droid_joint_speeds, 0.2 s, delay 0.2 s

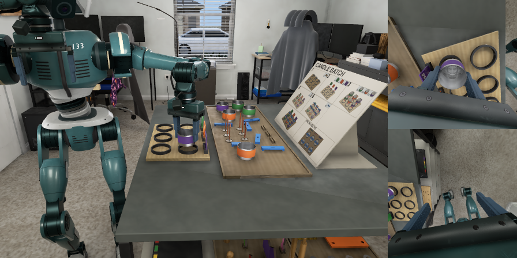R joints 120 13 -92 85 -61 97 -106, 416 1 275, 0 0 -100, 0 -100 0, 110. L joints 65 68 -61 102 -98 98 -15, 439 378 67, 0 1 -100, -72 -69 -1, 57. Torso joints 369. Base. Camera 1223 153 430, -88 28 -38, 30 95 0

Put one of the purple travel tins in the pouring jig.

[0.00, 0.00, 0.00, 0.00, 0.00, 0.00, 0.00, 0.00, -0.02, 0.02, 0.00, -0.05, 0.04, -0.02, -0.07, 0.57, 0.000, 0.000, 0.000, 0.00]
